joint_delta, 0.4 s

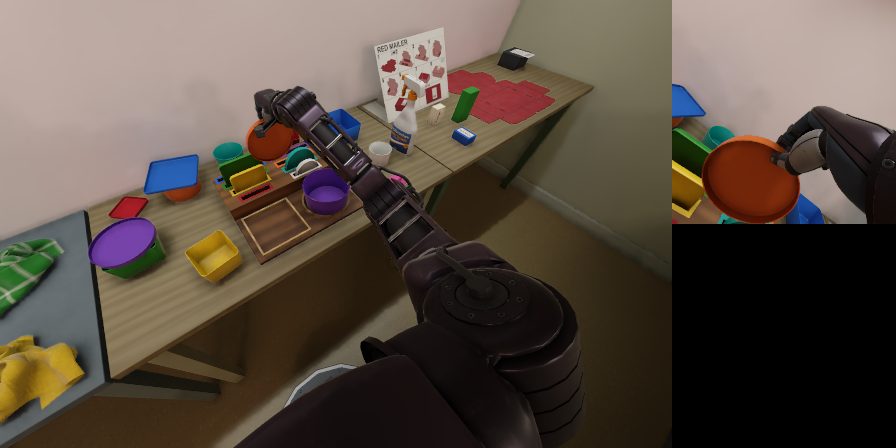R joints 51 31 -24 81 23 -54 20, 704 -246 278, 52 0 -86, 86 -1 52, 0, tips 14 31 104, 18 44 106, 5 44 104, -8 36 47, -18 35 43. Torso joints 695. Base. Head -36 53. Camera 111 -46 628, 48 -35 -80, -59 -81 0

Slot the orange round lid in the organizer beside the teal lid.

R500499499506496495503499t503519492i499488495m499494497r500500500l500500500 B562423500
